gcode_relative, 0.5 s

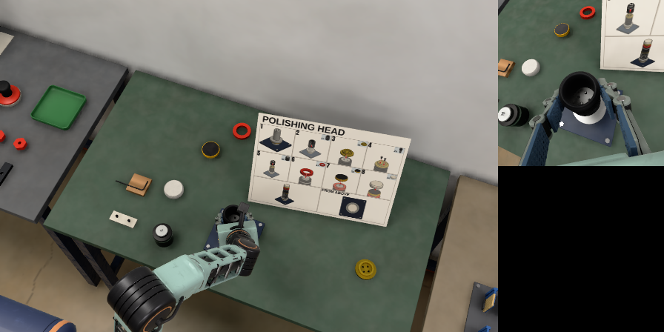R 461 -120 151, 63 23 -74, 34 -94 0, 56. Base. Camera -153 -289 1614, 47 10 -88, 20 -98 0

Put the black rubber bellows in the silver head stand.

G91 G1 X-0.2 Y0.0 Z-44.4 A0.0 B0.0 C0.0 S46.6
